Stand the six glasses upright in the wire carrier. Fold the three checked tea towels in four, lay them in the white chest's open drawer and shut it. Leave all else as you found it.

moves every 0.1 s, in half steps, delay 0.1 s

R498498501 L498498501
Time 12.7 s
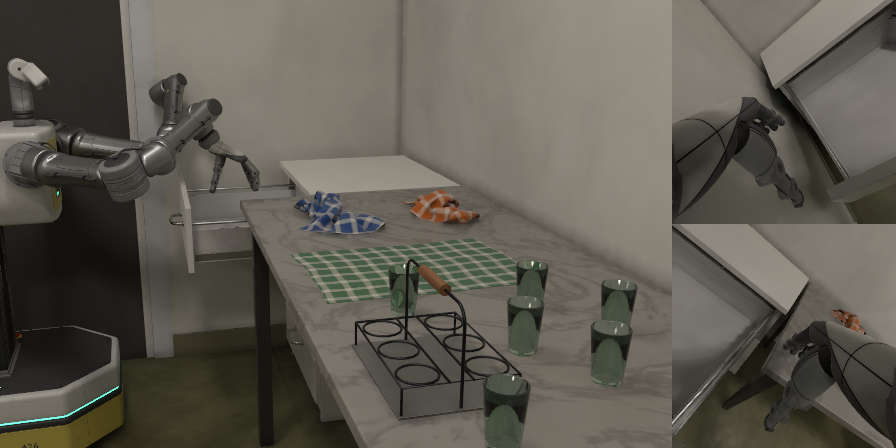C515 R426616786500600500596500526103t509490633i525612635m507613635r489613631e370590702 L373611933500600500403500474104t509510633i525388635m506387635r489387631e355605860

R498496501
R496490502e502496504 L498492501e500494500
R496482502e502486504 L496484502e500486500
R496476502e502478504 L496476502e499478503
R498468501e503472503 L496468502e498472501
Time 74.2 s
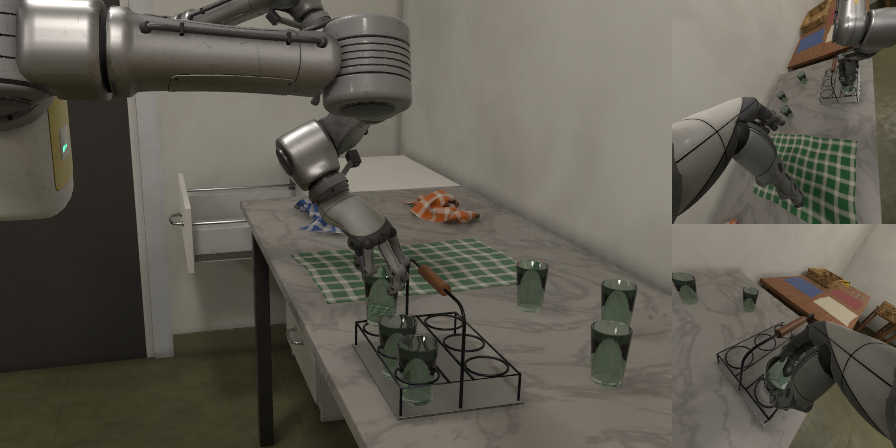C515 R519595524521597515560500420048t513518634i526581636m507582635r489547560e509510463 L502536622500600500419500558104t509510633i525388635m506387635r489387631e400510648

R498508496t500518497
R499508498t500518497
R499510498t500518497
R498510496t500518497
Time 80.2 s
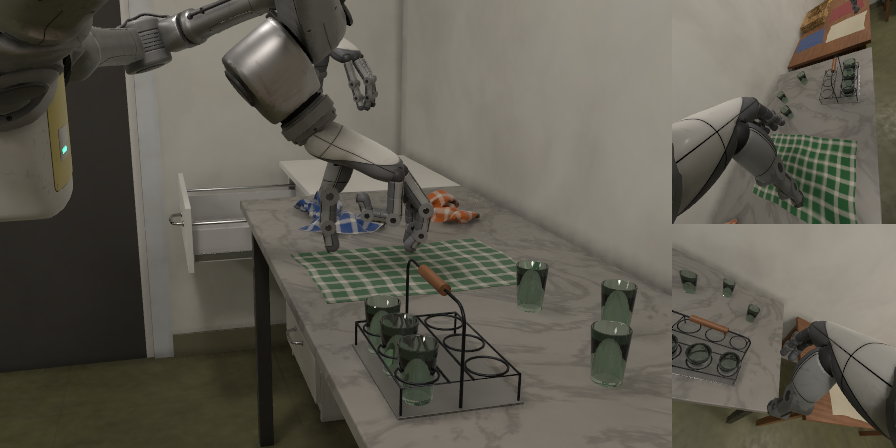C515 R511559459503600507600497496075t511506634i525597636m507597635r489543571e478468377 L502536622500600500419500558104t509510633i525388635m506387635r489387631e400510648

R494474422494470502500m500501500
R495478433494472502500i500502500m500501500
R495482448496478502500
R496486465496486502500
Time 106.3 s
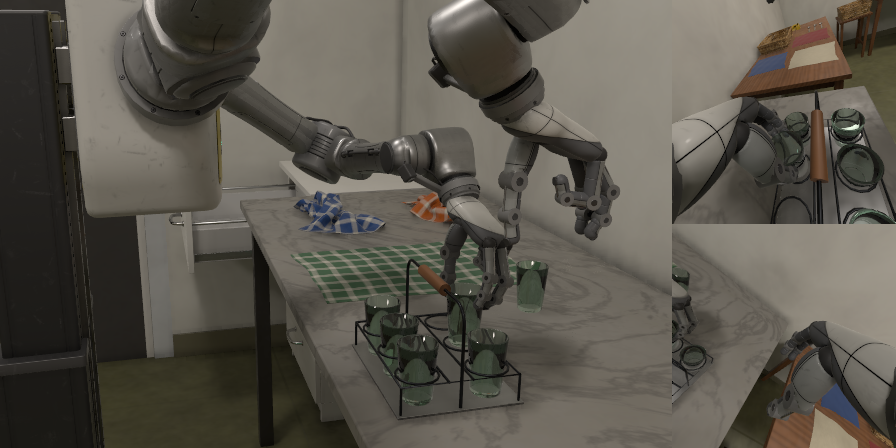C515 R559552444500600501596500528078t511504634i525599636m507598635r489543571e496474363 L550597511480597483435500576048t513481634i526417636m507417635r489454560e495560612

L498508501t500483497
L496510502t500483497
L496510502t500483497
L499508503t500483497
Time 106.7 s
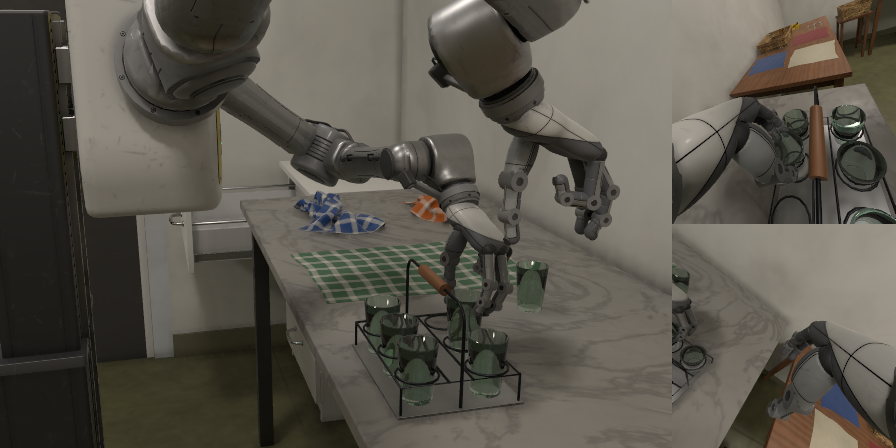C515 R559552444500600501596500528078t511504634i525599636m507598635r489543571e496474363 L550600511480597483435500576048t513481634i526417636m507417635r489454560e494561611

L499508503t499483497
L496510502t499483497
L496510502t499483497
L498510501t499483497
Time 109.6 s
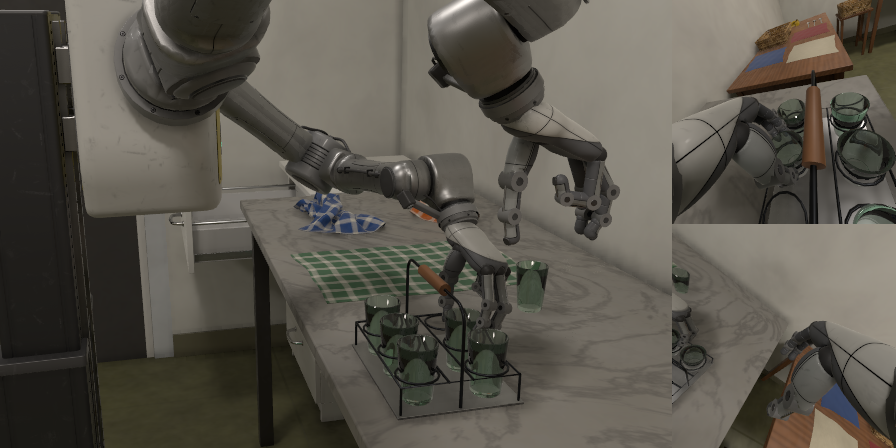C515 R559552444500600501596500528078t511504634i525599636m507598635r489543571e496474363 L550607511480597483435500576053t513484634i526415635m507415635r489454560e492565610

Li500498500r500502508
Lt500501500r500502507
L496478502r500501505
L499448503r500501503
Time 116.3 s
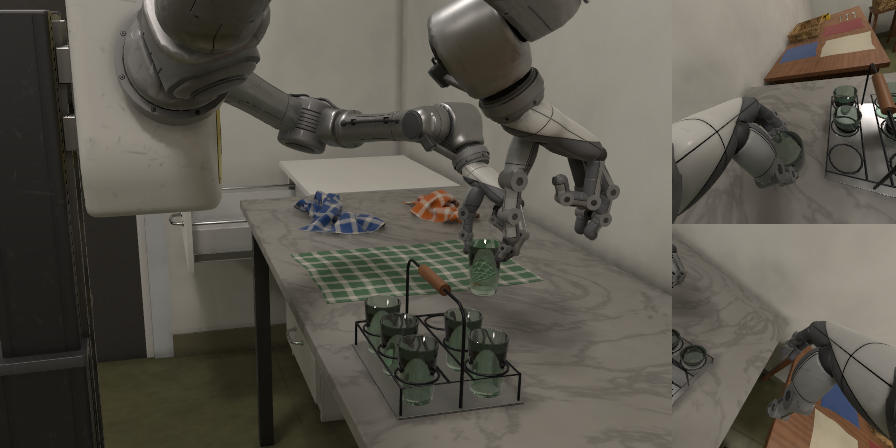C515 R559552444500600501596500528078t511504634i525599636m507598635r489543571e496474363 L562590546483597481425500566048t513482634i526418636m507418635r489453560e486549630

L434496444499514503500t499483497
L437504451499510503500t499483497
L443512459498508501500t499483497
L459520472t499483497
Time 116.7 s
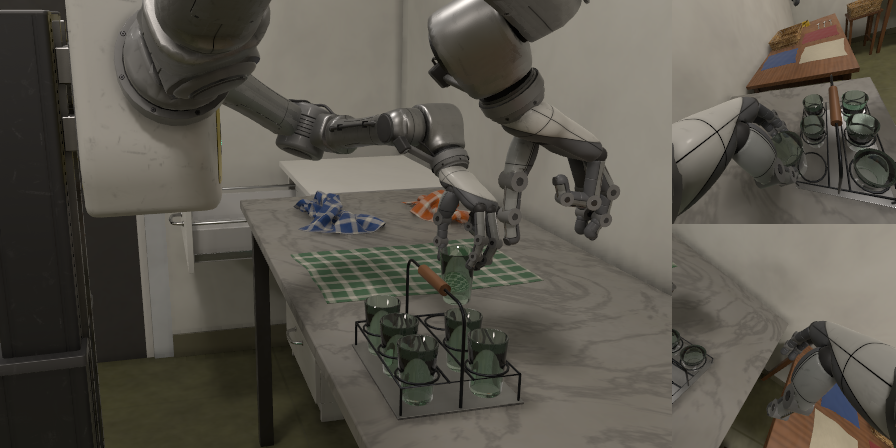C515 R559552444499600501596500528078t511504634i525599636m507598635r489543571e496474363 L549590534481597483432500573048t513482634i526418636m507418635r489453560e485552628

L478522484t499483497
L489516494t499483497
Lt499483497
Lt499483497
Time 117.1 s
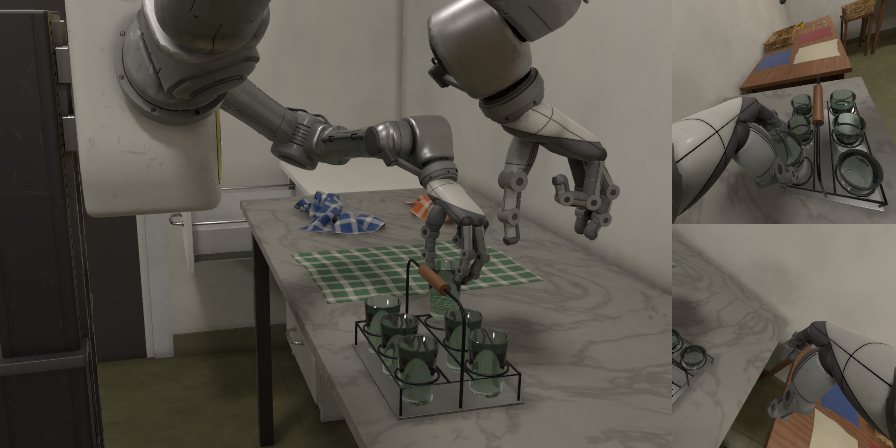C515 R559552444500600501596500528078t511504634i525599636m507598635r489543571e496474363 L545594531481597482433500574048t513482634i526418636m507418635r489453560e483556627

Lt499483497
Lt499483497
L498500501t499483497
L498504501t498483497
L498508501t498483497
L497508503t498483497
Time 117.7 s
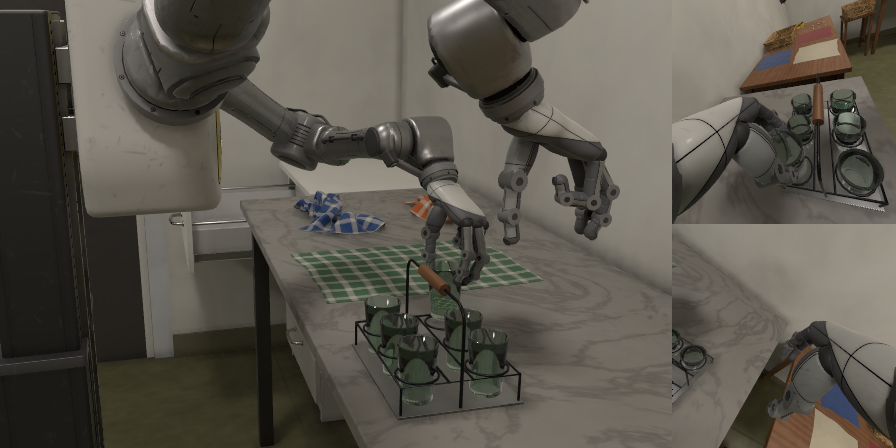C515 R559552444500600501596500528078t511504634i525599636m507598635r489543571e496474363 L545595531481597482433500574048t513482634i526418636m507418635r489453560e483557627

L497510503t498483497
L498510501t498483497
L498510501t498483497
L498510501t498483497
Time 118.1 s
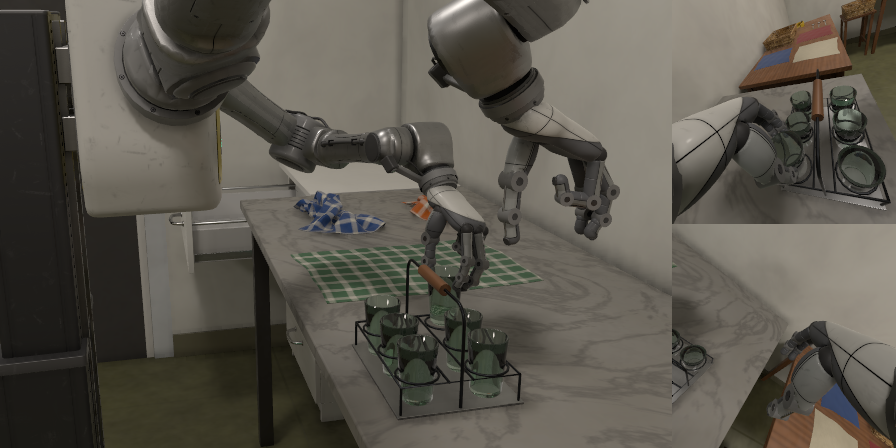C515 R559552444500600501596500528078t511504634i525599636m507598635r489543571e496474363 L545597531481597482433500574048t513482634i526418636m507418635r489453560e482558626

L496510502t498483497
L496508502t498483497
L498508501t498483497
L498510501t498483497
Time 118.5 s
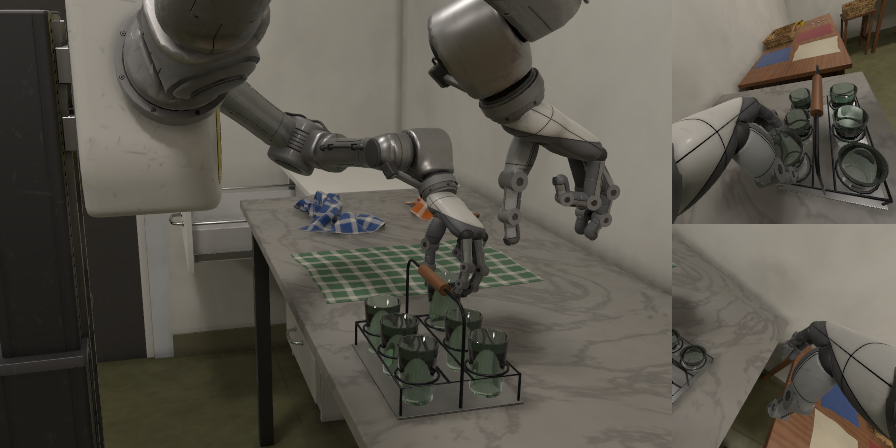C515 R559552444500600501596500528078t511504634i525599636m507598635r489543571e496474363 L545600531481597482433500574048t513482634i526418636m507418635r489453560e481559626

L498510501t498483497
L496510502502500499500t498483497
L497508503t497483497
L499508503t497483497
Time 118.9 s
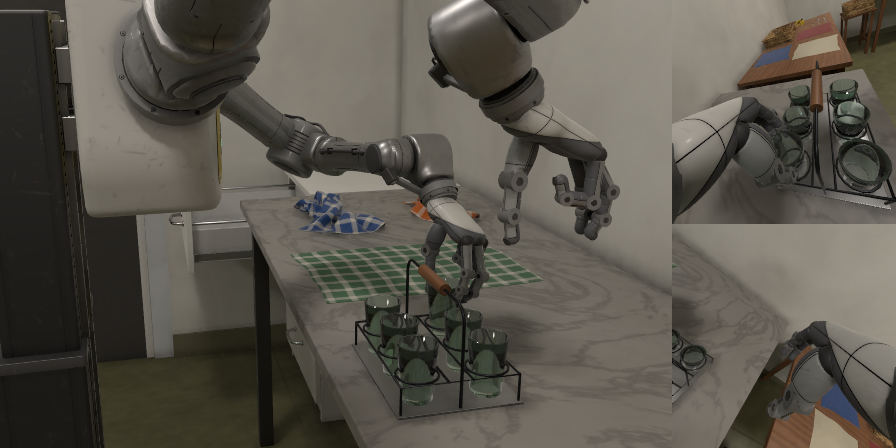C515 R559552444500600501596500528078t511504634i525599636m507598635r489543571e496474363 L545602531481597483433500574048t513482634i526418636m507418635r489453560e481560625

L498510501t497483497
L498510501t497483497
L498508501t497483497
L498508501t497483497
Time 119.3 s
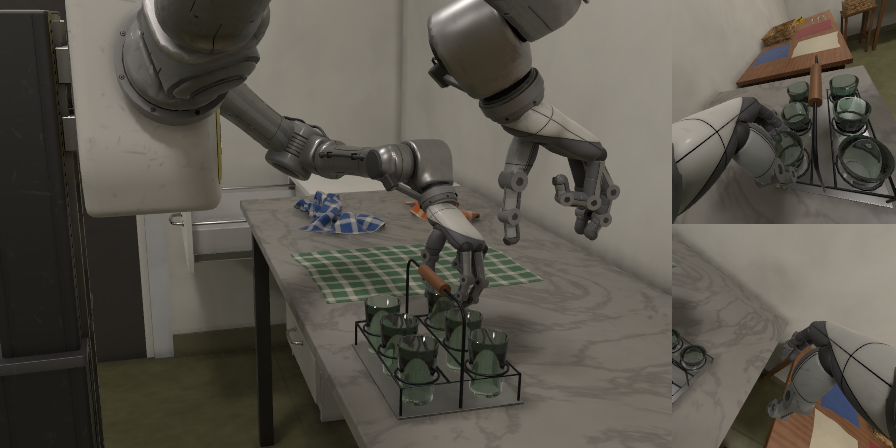C515 R559552444500600501596500528078t511504634i525599636m507598635r489543571e496474363 L545605531481597483433500574048t513482634i526418636m507418635r489453560e480561625

L496508502t497483497m501508498
L497508503t497483497
L499506503t497483497
L498504501t497483497
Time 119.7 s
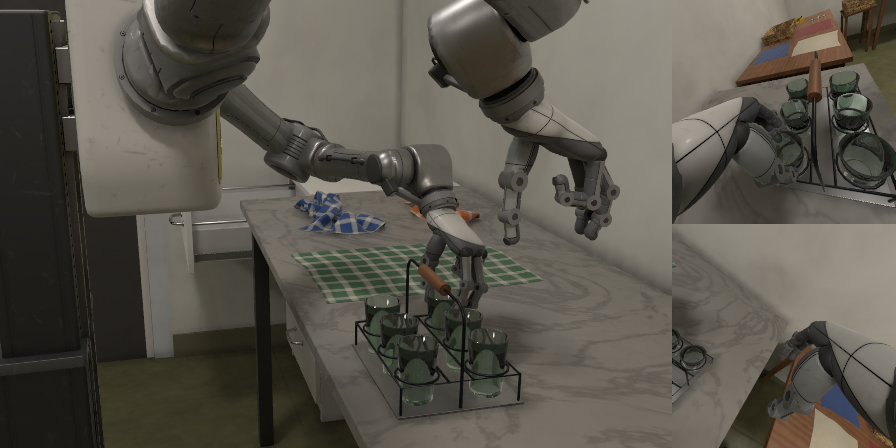C515 R559552444500600501596500528078t511504634i525599636m507598635r489543571e496474363 L545607531481597483433500574048t513482634i526418636m507418635r489453560e480562625

Lt497483497
Lt497483497
L498498501t497483497
Lt497483497
Lt497483497
L496498502t497483497i499510498
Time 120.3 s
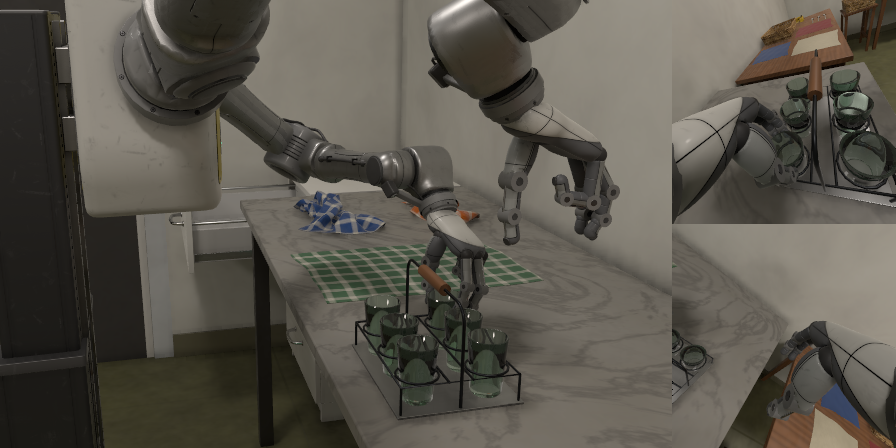C515 R559552444500600501596500528078t511504634i525599636m507598635r489543571e496474363 L545607531481597483433500574048t513482634i526418636m508418635r489453560e480562624

Lt497483497
Lt497482497
Lt498490498i499505499m500504499
Lt500499500i500501500m500501500
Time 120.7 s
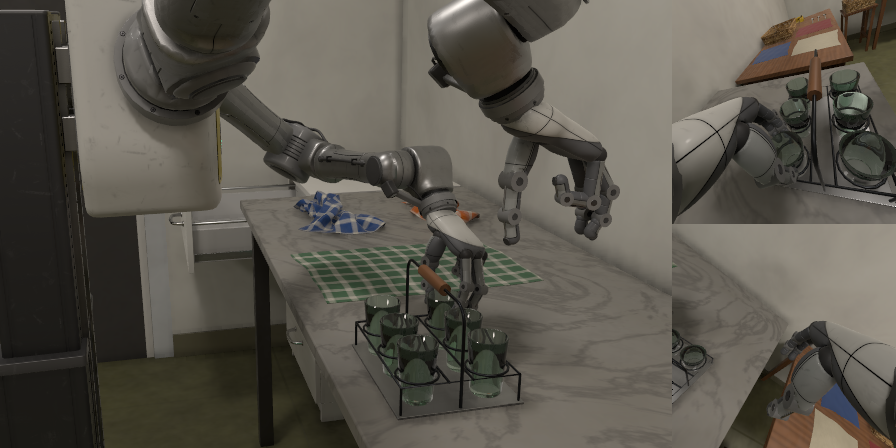C515 R559552444500600501596500528078t511504634i525599636m507598635r489543571e496474363 L545607531481597483433500574048t513482634i526418635m508418635r489453560e480562624

Lt500501500i500499500m500499500
hold
Lt500501500i500499500m500499500
Li500499500m500499500
Lt499504500i500495500m500495500
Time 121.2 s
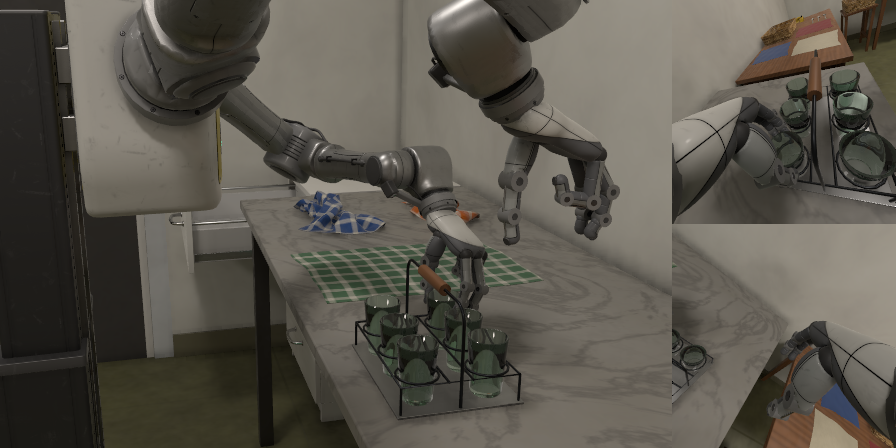C515 R559552444500600501596500528078t511504634i525599636m507598635r489543571e496474363 L545607531481597483433500574052t513485634i526416635m508416635r489453560e480562625

Lr500502505
Lt500502500i499496500m499496500r500503507
Li499499500m499499500r500503507
L496488502r500501506
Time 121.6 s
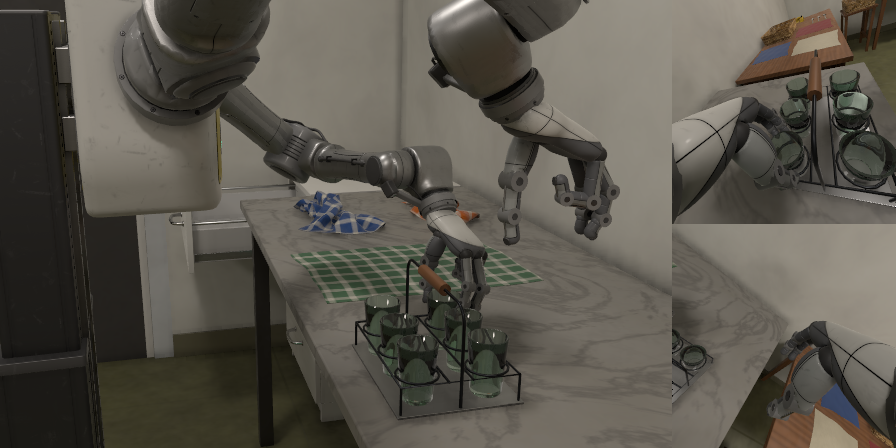C515 R559552444500600501596500528078t511504634i525599636m507598635r489543571e496474363 L545607531481597483433500574060t512488634i526411635m507411635r489456566e480562625

L496464502
L502436506r500500503
L507412512
L509406526500498500500i500499500m500499500
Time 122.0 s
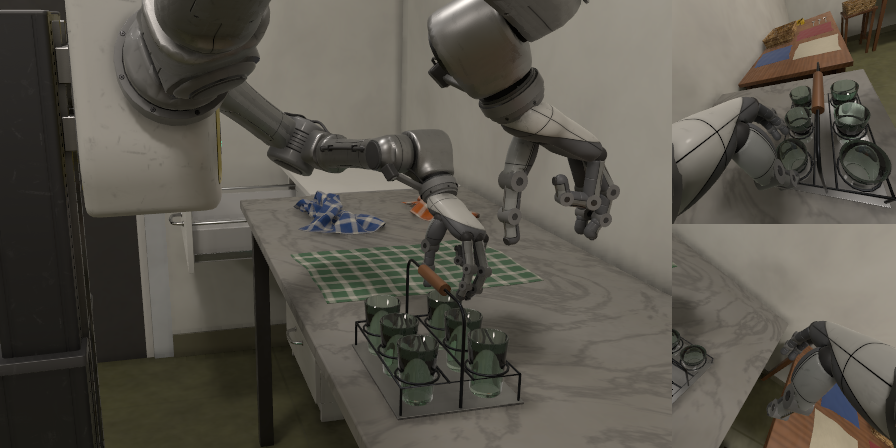C515 R559552444500600501596500528078t511504634i525599636m507598635r489543571e496474363 L546598532481597483433500574060t512488634i525411635m507411635r489456571e481559626

L507410545504492498500
L501422563506484498500t500502500i500497500m500497500
L495434579507478497500i500498500
L490442587508474494500t500503500i500498500
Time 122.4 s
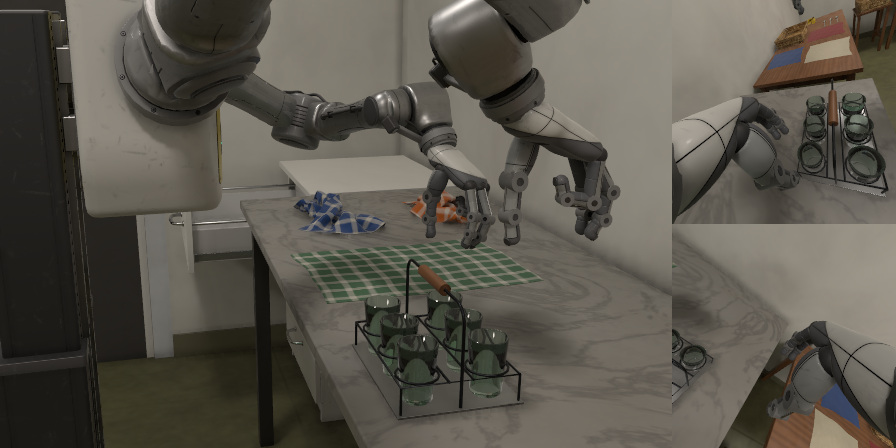C515 R559552444499600501596500528078t511504634i525599636m507598635r489543571e496474363 L547580542484598485427499568063t512488634i525409635m507410635r489456571e482548633

L488446588510472493500t500503500i500498500m500498500
L488446588511472495500i500498500m500498500
L488446588511472495500t500503500i500497500m500497500
L490444587510472493500
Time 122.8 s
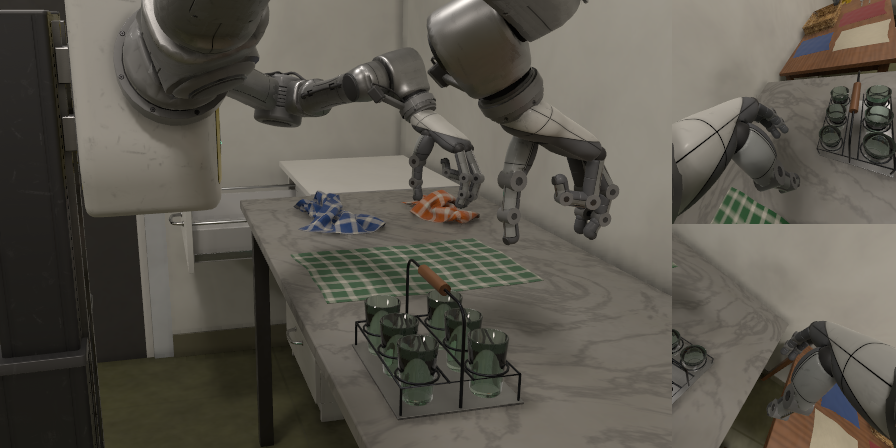C515 R559552444500600501596500528078t511504634i525599636m507598635r489543571e496474363 L545569561491599489414498551068t512491634i525407635m507407635r489456571e472538644

L490446587512472493500t499503500i500497500m500497500
L489448585511472495500
L490452578509474496500t500503500i500497500m500497500
L492458567509478496500
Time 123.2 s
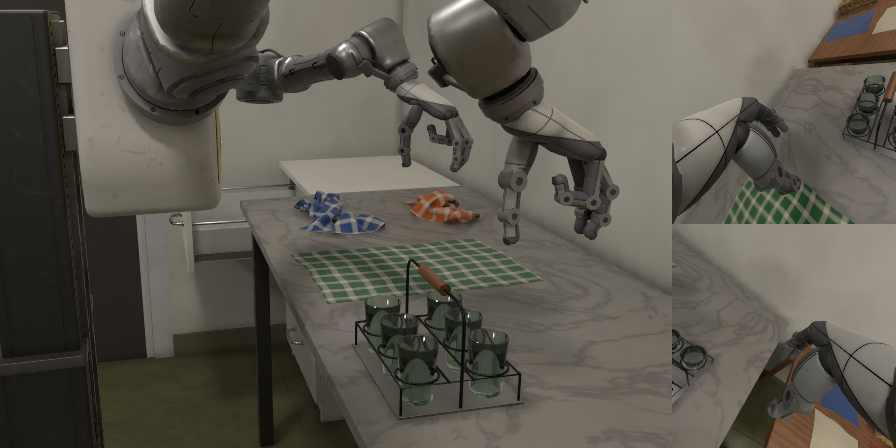C515 R559552444500600501596500528078t511504634i525599636m507598635r489543571e496474363 L544557580498600495405499532074t511494634i525404635m507404635r489456571e461527652

L492468552507484497500t500502500i500498500m500498500
L495478533506490498500
L496488517t500501500m500499500
hold
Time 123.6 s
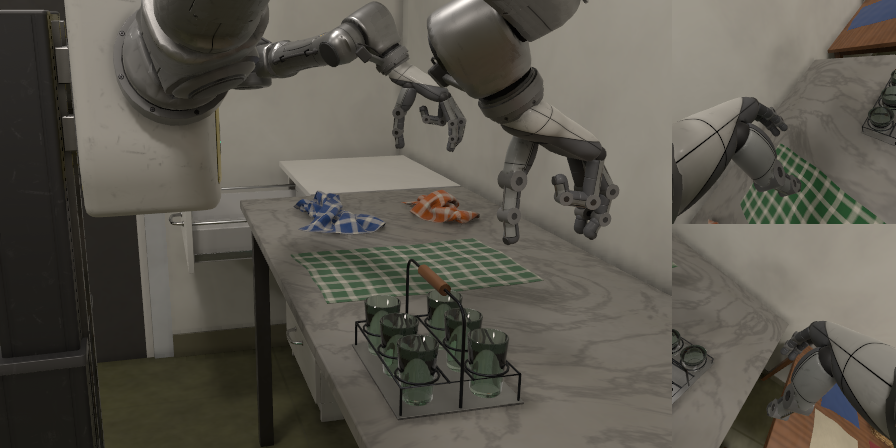C515 R559552445500600501596500528078t511504634i525599636m507598635r489543571e496474363 L543552590500600500402500522078t511496634i525402635m507402635r489456571e454520655

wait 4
L497500499
hold
hold
L497498499
hold
hold
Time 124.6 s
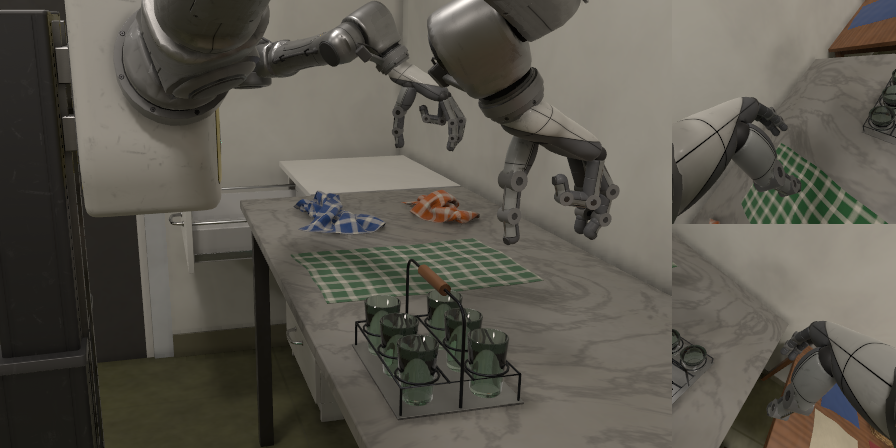C515 R559552445500600501596500528078t511504634i525599636m507598635r489543571e496474363 L543552590500600500402500522079t511496634i525402635m507402635r489456571e454520655

B499503498
B497509495
B495517490
B493524486
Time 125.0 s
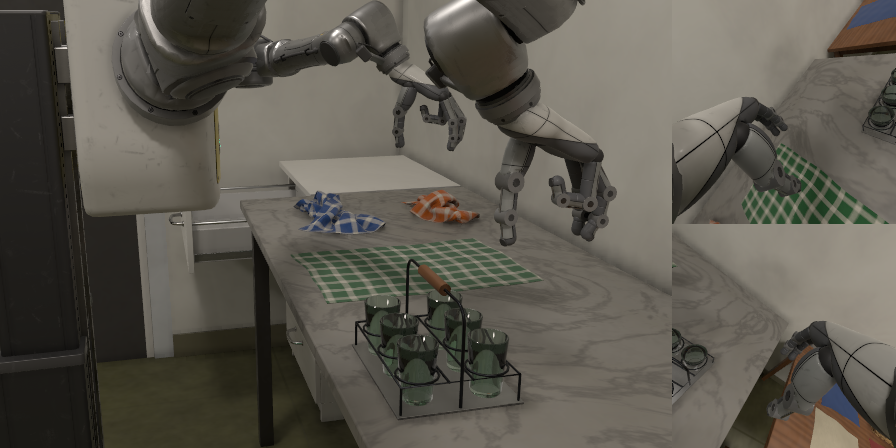C515 R557552445499600501596500527078t511504634i525599636m507598635r489543571e494474364 L543552590500600500403500523079t511496634i525402635m507402635r489456571e454520656

B491531482
B489537478
B488543474
B487549471
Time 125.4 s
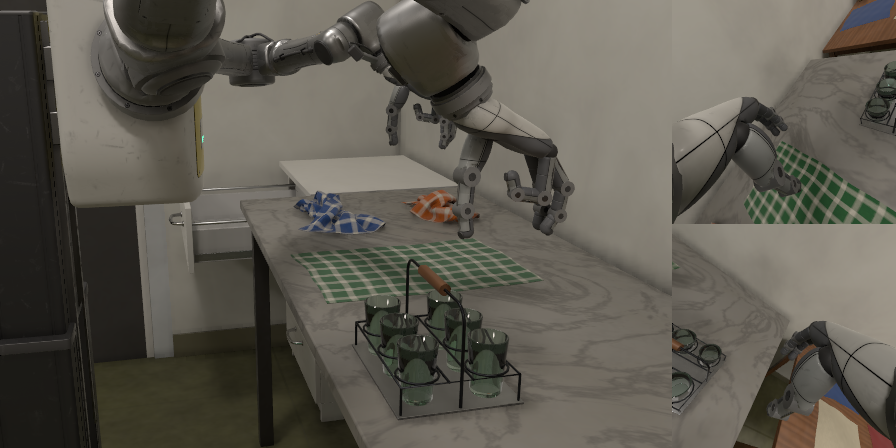C515 R546552450500600501598500521078t511504634i525599636m507598635r489543571e481474372 L540552596500600500404500529079t511496634i525402635m507402635r489456571e455520666

B485554468
B484559465
B483562463
B482566461
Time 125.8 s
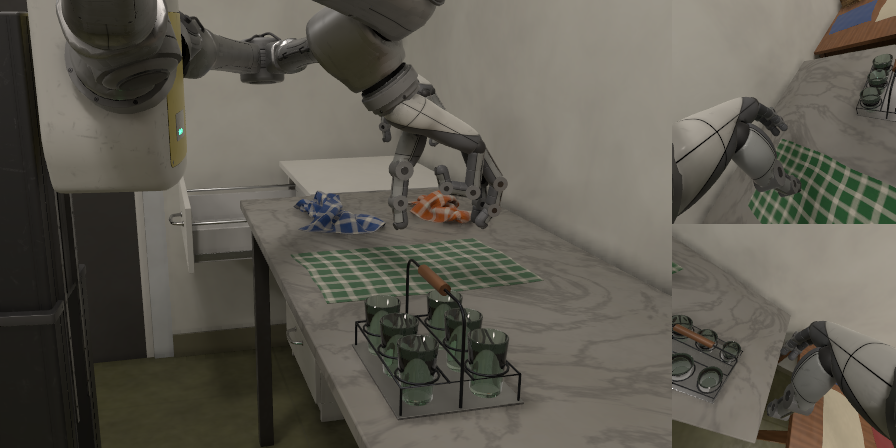C515 R529552460500600501599500512078t511504634i525599636m507598635r489543571e457474388 L537552606500600500407500538079t511496634i525402635m507402635r489456571e459520683

B482568460
B481570459
B481571458
B481572458
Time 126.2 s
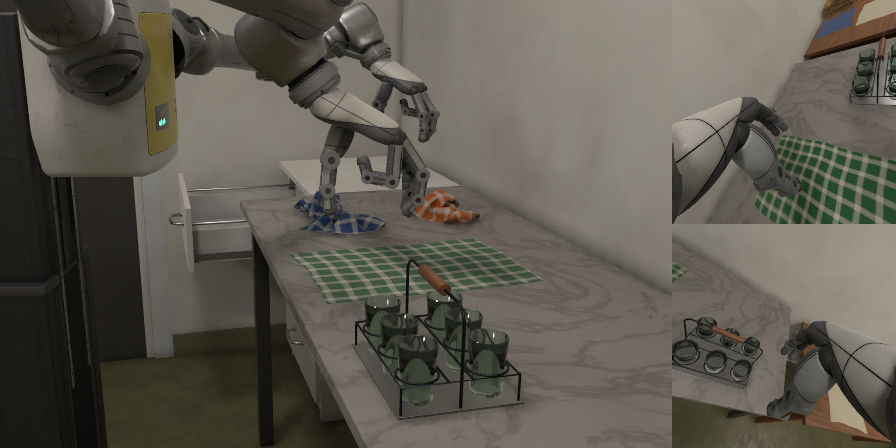C515 R509552475500600501600500500078t511504634i525599636m507598635r489543571e429474411 L534552618500600500413500549079t511496634i525402635m507402635r489456571e466520703

B482571458
B482569459
B482567460
B482564462
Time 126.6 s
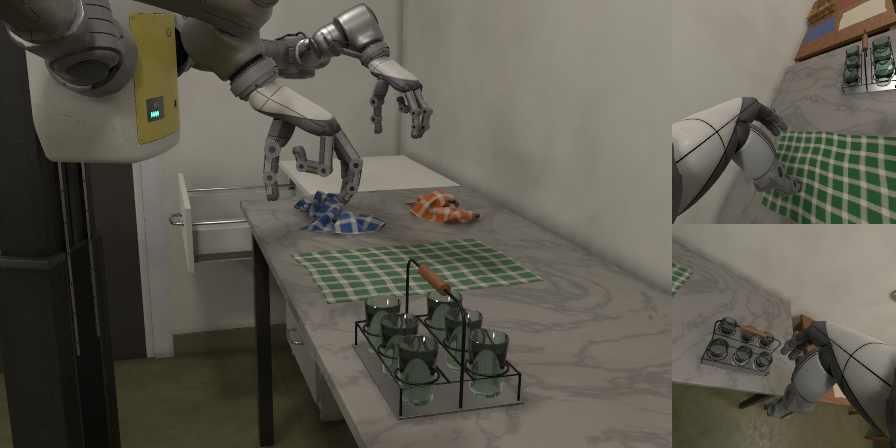C515 R490552492500600501599500487078t511504634i525599636m507598635r489543571e403474439 L533552632500600500419500559079t511496634i525402635m507402635r489456571e476520724

B483560465
B485556467
B486551470
B487546473
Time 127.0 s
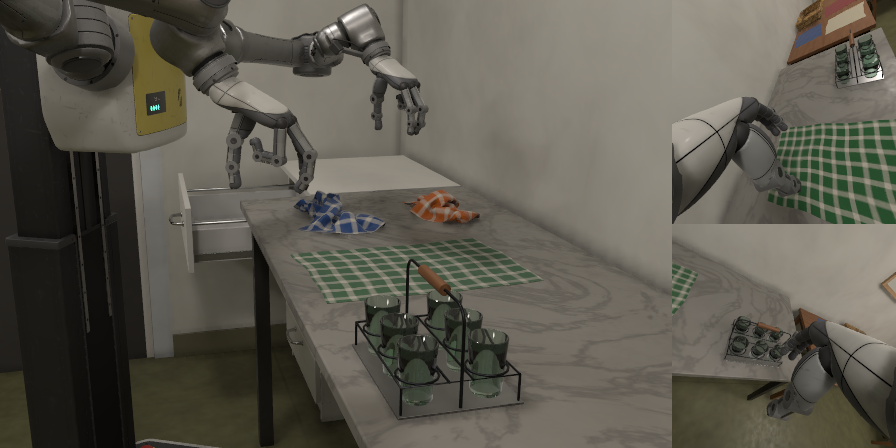C515 R476552509500600501597500477078t511504634i525599636m507598635r489543571e383474466 L533552643500600500426500567079t511496634i525402635m507402635r489456571e487520741

B489540476
B491534479
B492527484
B494520489
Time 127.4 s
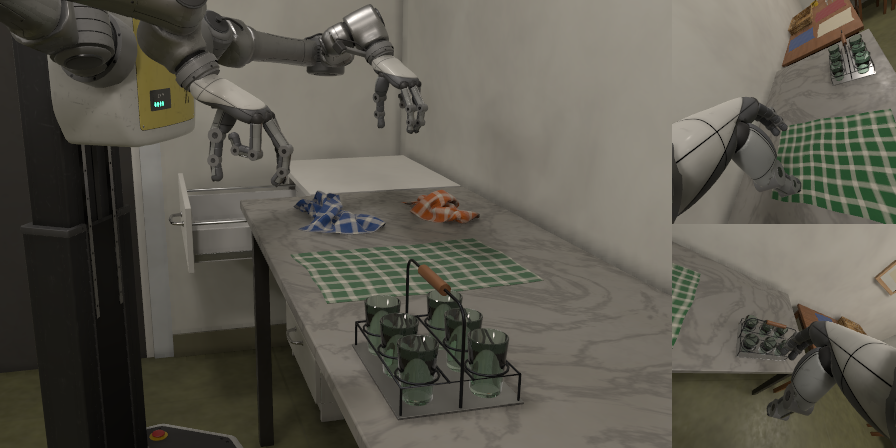C515 R468552520500600501596500470078t511504634i525599636m507598635r489543571e372474485 L534552650500600500431500572079t511496634i525402635m507402635r489456571e495520752

B496513493
B498505496
hold
hold
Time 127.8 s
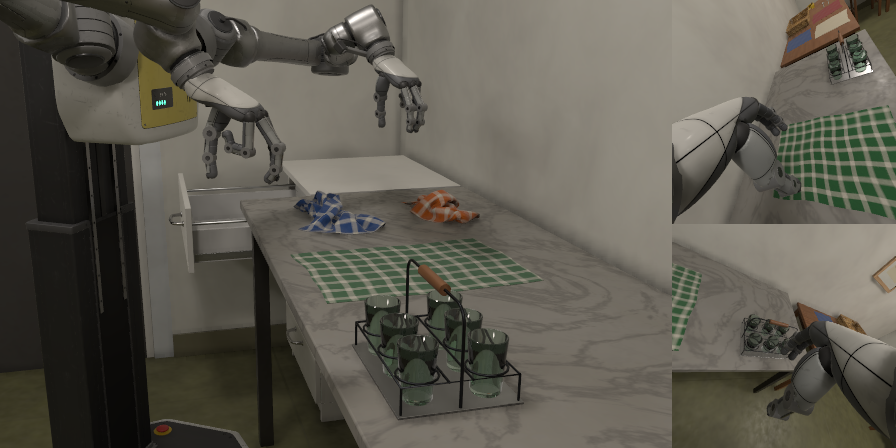C515 R466552523500600501595500469078t511504634i525599636m507598635r489543571e368474491 L535552652500600500432500573079t511496634i525402635m507402635r489456571e498520756

L497498497
hold
hold
hold
